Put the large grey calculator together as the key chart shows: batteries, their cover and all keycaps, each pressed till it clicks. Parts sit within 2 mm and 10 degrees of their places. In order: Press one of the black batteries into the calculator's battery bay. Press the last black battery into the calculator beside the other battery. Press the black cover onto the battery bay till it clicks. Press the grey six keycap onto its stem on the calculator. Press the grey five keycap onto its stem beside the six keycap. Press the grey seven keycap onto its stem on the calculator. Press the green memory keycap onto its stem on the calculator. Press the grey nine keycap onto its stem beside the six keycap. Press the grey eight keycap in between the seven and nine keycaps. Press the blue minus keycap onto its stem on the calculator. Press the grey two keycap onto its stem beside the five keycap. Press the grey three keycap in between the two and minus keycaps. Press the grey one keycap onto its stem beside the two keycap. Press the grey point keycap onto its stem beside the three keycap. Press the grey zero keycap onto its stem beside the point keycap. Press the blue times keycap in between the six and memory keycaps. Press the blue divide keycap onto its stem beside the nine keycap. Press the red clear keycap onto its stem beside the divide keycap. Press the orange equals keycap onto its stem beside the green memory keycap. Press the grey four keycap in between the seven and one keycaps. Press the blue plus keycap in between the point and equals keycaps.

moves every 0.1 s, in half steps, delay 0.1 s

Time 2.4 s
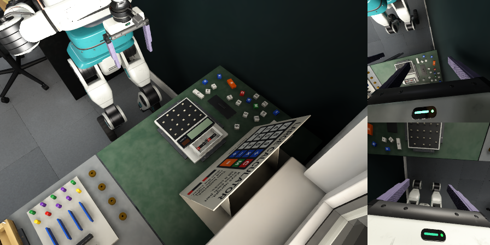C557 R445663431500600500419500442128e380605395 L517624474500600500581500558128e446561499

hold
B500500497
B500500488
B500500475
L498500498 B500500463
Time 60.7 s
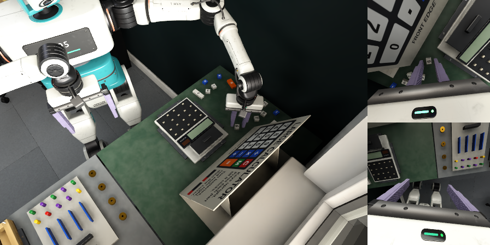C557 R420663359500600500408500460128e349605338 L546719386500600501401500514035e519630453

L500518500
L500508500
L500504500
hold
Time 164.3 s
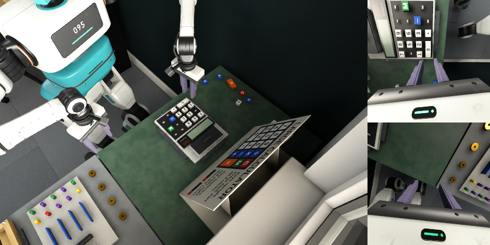C557 R413705362500600500447500415070e354629316 L499709423503600503422500562034e494623495

L584500581510450495500e498498534
L584502581510450497500e499502528
L584502581512450497500
L578508576512454497500
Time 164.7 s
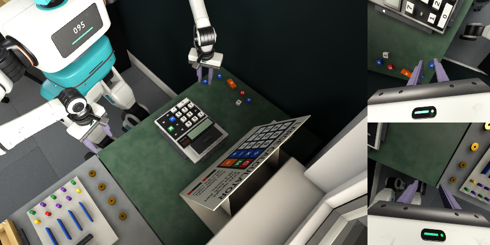C557 R413704362500600500447500415070e353629316 L517709441503599511404500528034e494623503

L569514566510460499500
L550520549506472498500
L530522530504482498500
L513518513
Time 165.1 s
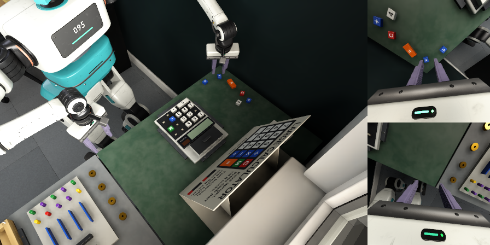C557 R413705362500600500447500415070e353629316 L532712455499598518400499498034e494625504

L504512502
hold
L500502500
hold
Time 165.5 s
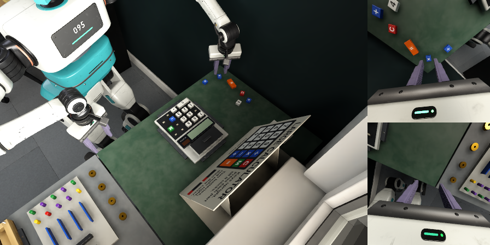C557 R413705362500600500447500415070e354629316 L534714457499598519400500495034e494627503

hold
L500514500500496500500
L500528502500494500500
L500532502
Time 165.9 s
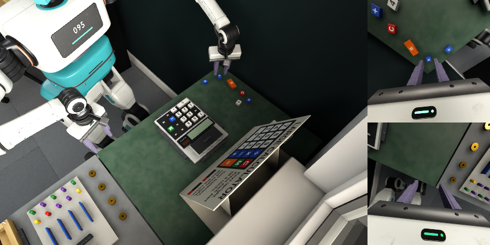C557 R413705362500600500447500415070e354629316 L534717457498598520400500493034e494628503

L500526500
L500518500
L500508500
L500502500
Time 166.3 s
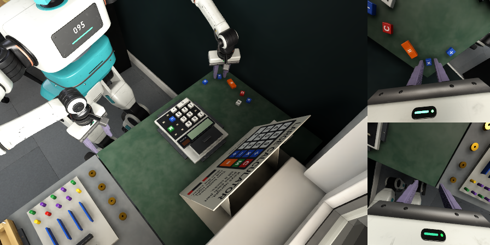C557 R413705362500600500447500415070e354629316 L534722457498598520400500492034e495630502

L500500500500500500465
hold
hold
hold
hold
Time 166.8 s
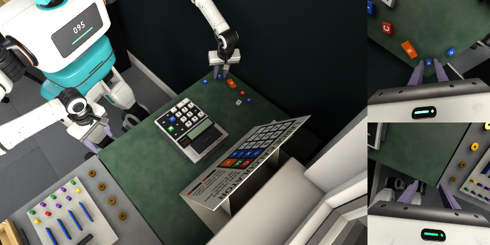C557 R413705362500600500447500415070e354629316 L534722457498598520400500492018e495631502

hold
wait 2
L500486500
L498468498
L491454487500504500500
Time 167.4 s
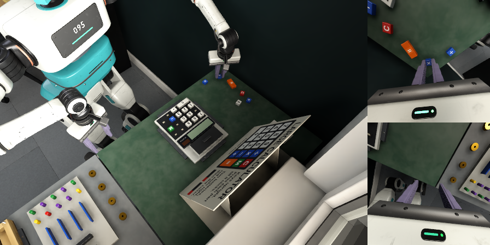C557 R413705362500600500447500415070e354629316 L534721457498598520400500492018e495630503

L479450473500510500500
L463456448502520500500e499472478
L446472425502530500500e500476460
L435486410502534500500e501488444
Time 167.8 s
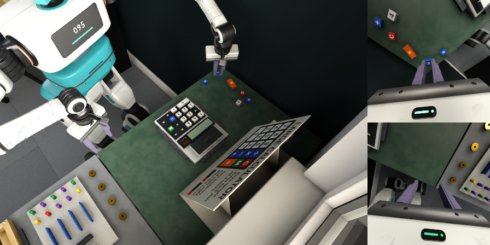C557 R413705362500600500447500415070e354629316 L529711451500598519400500501018e494625501

L431496404500536502500e499496436
L429502402500538502500e496498430
L427502400498540500500e492496427
L427500400498540500500
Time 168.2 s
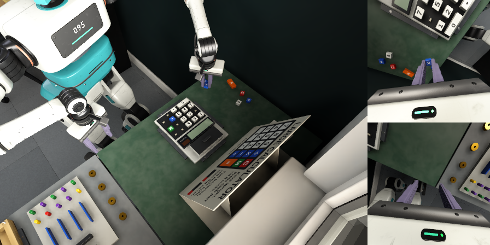C557 R413705362500600500447500415070e354629316 L514709430506598520404500528018e494623487

L429500400498538502500
L429500400500538502500
L429500400500538500500
L433502408498536500500
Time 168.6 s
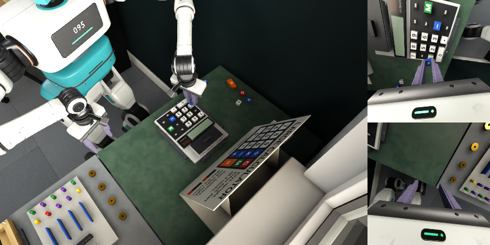C557 R413705362500600500447500415070e354629316 L498709408511598517417499556018e490623469

L440504417498532500500
L457508440498524500500
L474510465498514500500
L489510483498506500500
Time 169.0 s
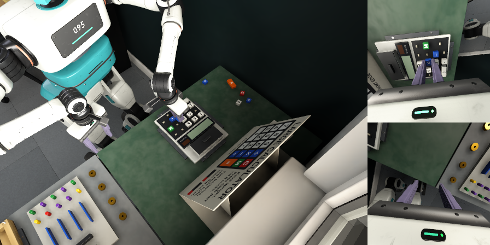C557 R413705362500600500447500415070e354629316 L485710390515598514432499574018e482625454

hold
L502504500
hold
hold
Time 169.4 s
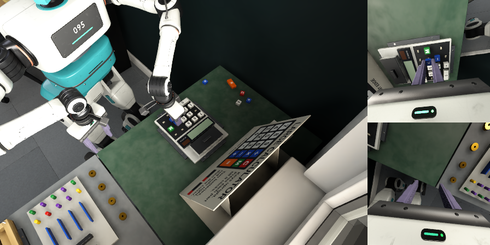C557 R413705362500600500447500415070e354629316 L484711388515598513435500576018e481627452

hold
L500510500
L502520502500502500500
L502522502
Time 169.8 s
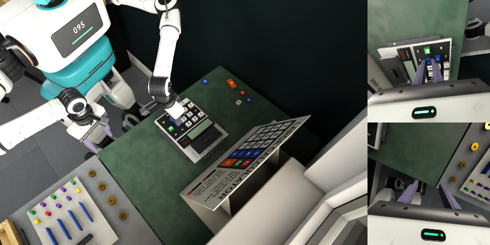C557 R413705362500600500447500415070e354629316 L484712388515598513434500575018e481627452

L500518502
L500516500
L500516500
L502520500
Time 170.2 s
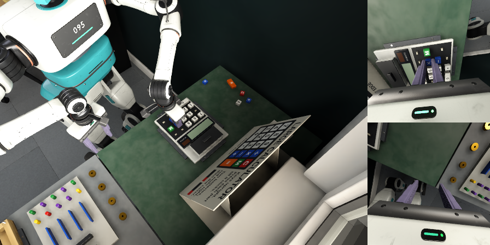C557 R413705362500600500447500415070e354629316 L484716389515598513435500576018e481629452

L502524502
L502516500
L502508500
L502506500
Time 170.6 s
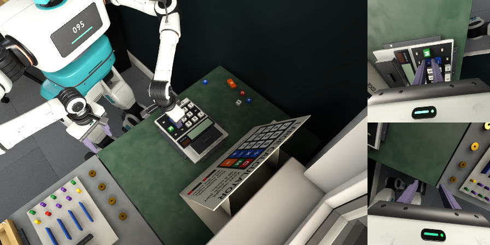C557 R412705362500600500447500415070e354629316 L484717389515598513435500576018e481630452

hold
hold
L502506500500500500510
L502506500500500500505
hold
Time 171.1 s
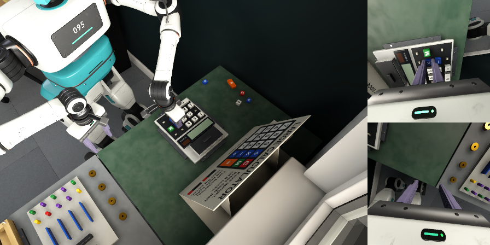C557 R413705362500600500447500415070e354629316 L484717389515598513435500576018e481630452

hold
hold
hold
L500498500
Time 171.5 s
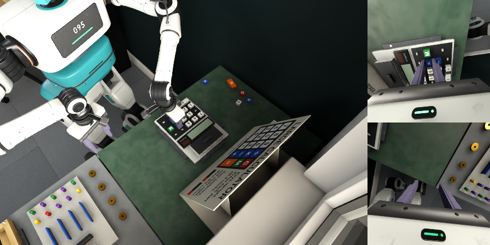C557 R413705362500600500447500415070e354629316 L484717389515598513435500576023e481630452

L500486500
L500472500
L502464502500502500500
L507462510500508502515
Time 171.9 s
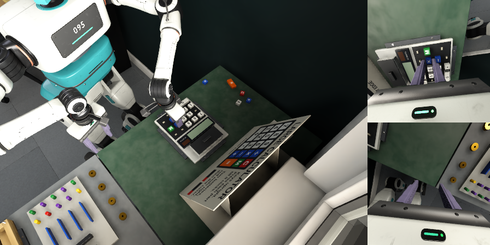C557 R413705362500600500447500415070e354629316 L484713389515598513435500576023e481628452

L518476533496522506500
L531490558493540510500
L546498585493560514500e548488615
L555498603493574518500
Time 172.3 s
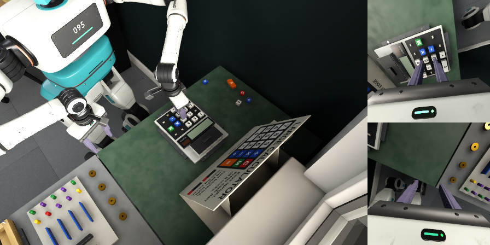C557 R413705362500600500447500415070e353629316 L491709401511599505461500592038e490623470

L558500613497578522500
L560502615501580524500
L558502613503580522500
L558502613505580520500
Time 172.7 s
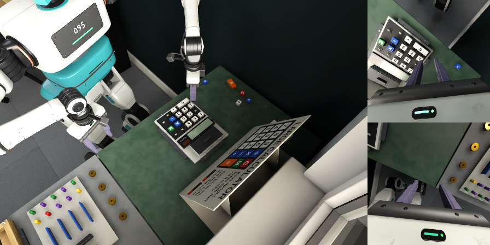C557 R413705362500600500447500415070e353630316 L504709426495600501520500598038e495626498

L556508607509576519500
L551516597511568517500
L536520570509550511500
L522522541508532506500e500502496
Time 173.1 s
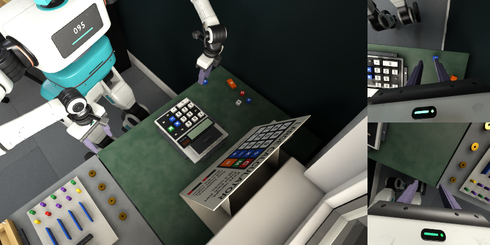C557 R413705362500600500447500415070e353630316 L515712446486598511564501577038e494630506

L511518519504516502500
L504512504
hold
hold
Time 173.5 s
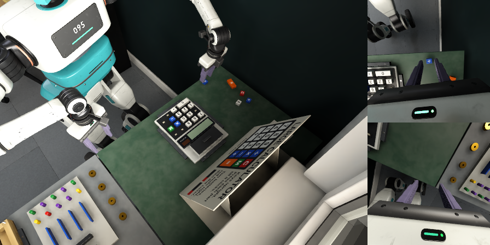C557 R413705362500600500447500415070e354629316 L516715449485598513570501572038e494630505

hold
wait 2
L500500498
hold
hold
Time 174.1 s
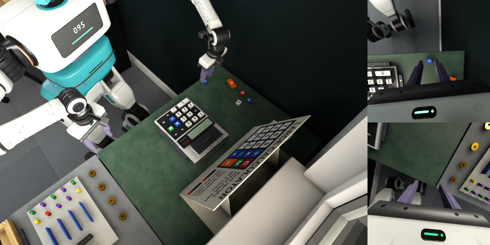C557 R413705362500600500447500415070e354629316 L516715448486598514570500572038e494630505

hold
L500514500500502500500
L500528500
L500532500500502500500
L500526502
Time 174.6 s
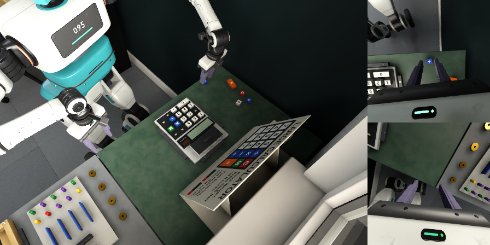C557 R413705362500600500447500415070e354629316 L516717448486598514570500571038e494631504

L500516500
L500510500
hold
hold
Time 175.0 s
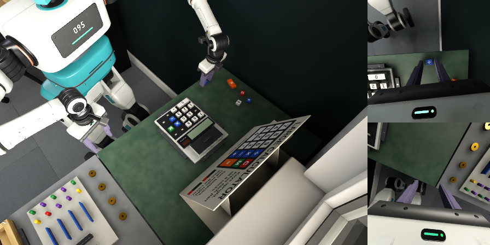C557 R413705362500600500447500415070e354629316 L516722448486598514571500571038e494633504

L498500500500500500462
hold
L500500500
hold
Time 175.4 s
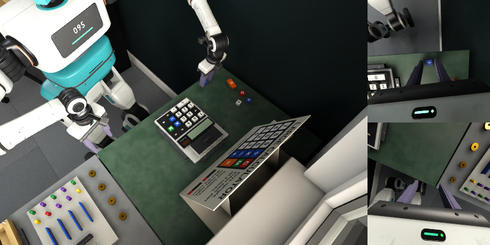C557 R413705362500600500447500415070e354629316 L516722448486598514571500571034e494633504

hold
hold
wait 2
L500484500
L500468498
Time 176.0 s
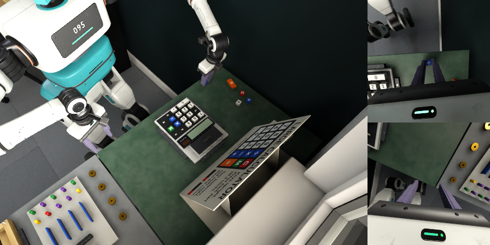C557 R413705362500600500447500415070e354629316 L516722449486598514571500571021e494633504

L495454486
L488448469
L475456439502502500500
L464472414502504500500
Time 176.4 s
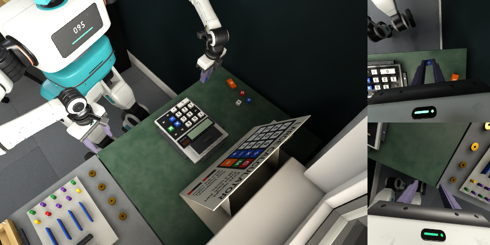C557 R413705362500600500447500415070e354629316 L514711444486598514571500571021e495630503

L457488398500504500500
L454496389498504500500e493498404
L454500385498504500500
L454500385498504500500
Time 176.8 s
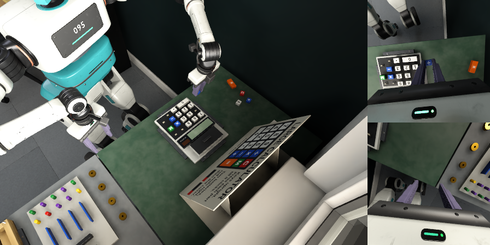C557 R413705362500600500447500415070e354629316 L505709420486598515573500568021e494628484

L454502385
L456500388498504498500
L458502394
L463504404500504500500
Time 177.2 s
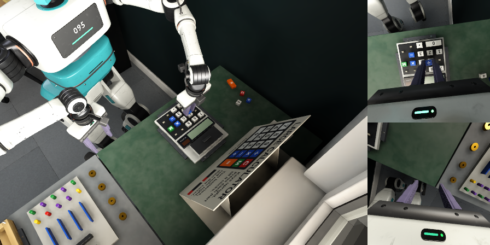C557 R413705362500600500447500415070e354629316 L494709396486598515575500566021e486631460

L474508431
L484512459
L495510482498500498500
L500508494
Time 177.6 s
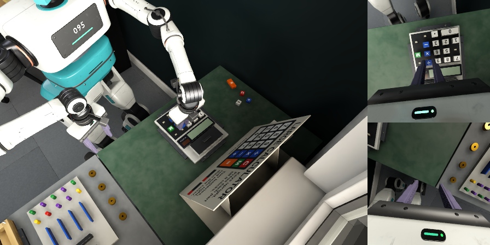C557 R413705362500600500447500415070e354629316 L489711382487598516576500565021e473635442

hold
hold
hold
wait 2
L500500502
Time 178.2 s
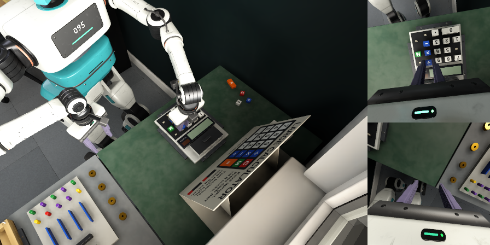C557 R413705362500600500447500415070e354629316 L489711382487598515576500565021e473635442

hold
hold
hold
L500510500
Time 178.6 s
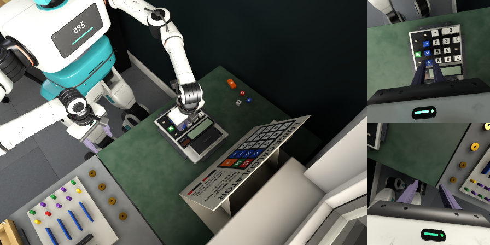C557 R413705362500600500447500415070e354629316 L489711382487598515576500565021e474635442

L500522500
L500522500
L500518500
L500516502
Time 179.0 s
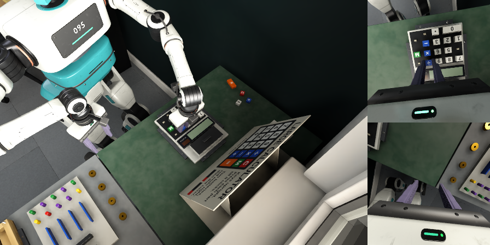C557 R413705362500600500447500415070e354629316 L489716382487598515576500565021e473638442

L500516502
L500518502500500500500
L500524502
L500516502
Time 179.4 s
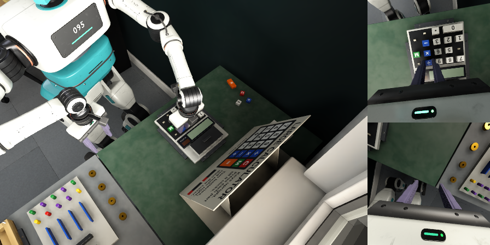C557 R412704362501600500447500415070e354629316 L489717382487598515576500565021e473638442

L500508502
L500506502
hold
hold
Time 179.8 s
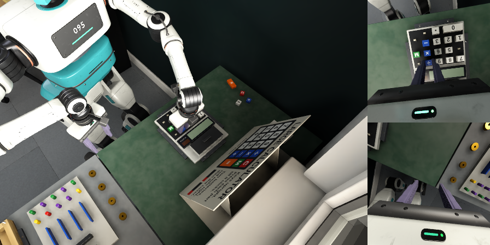C557 R413705362500600500447500415070e354629316 L489717382487598515576500565021e473638442

L500506502500500500510
L500506502500500500505
hold
hold
L504496504
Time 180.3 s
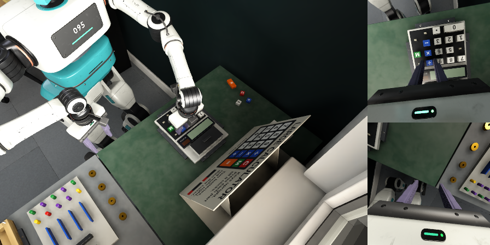C557 R413705362500600500447500415070e353629316 L488717382487598514576501565030e473638442

L504484504
L502468502
L506460504
L519466513498496498512
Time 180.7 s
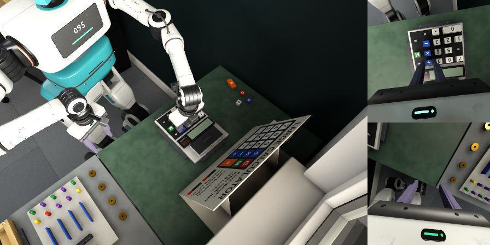C557 R413705362500600500447500415070e354629316 L489713383487598515576500565026e474636443

L543482528496492496500
L568494548492486494500
L591500563489482489500
L604500572489480487500e549484591
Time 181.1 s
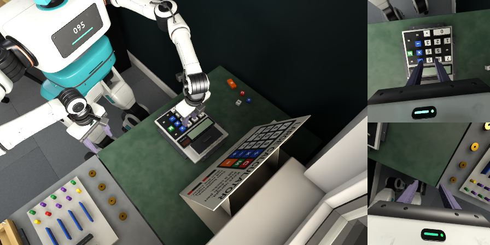C557 R413705362500600500447500415070e353629316 L498709389490599511571500570038e481632452

L606500574489480487500e540486584
L606500574489480485500e532492584
L608502576489478485500e524494579
L608500576491478485500
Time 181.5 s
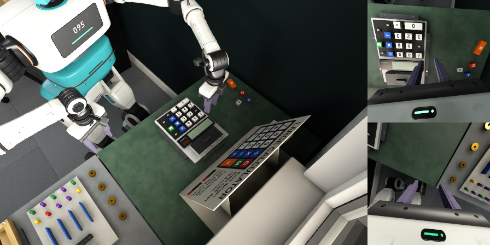C557 R413705362500600500447500415070e353629316 L521709405499600501560500580038e491630472

L608500576491480485500
L604504572491480483500
L597510567493480484500
L577518554497484488500
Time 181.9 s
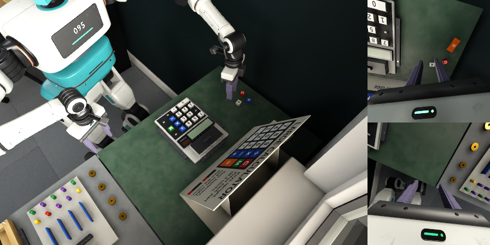C557 R413705362500600500447500415070e353630316 L545709421511599494546501589038e494630485

L552522535498490492500
L529520518498496494500
L512514507
L502510502
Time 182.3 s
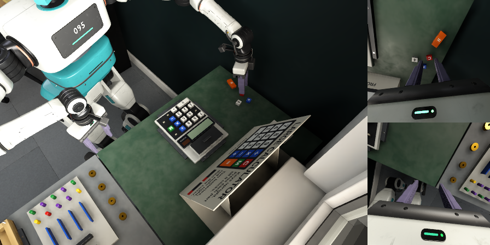C557 R413705362500600500447500415070e353630316 L558713430518598492539500592038e494633488

hold
hold
hold
L498512500500498500500
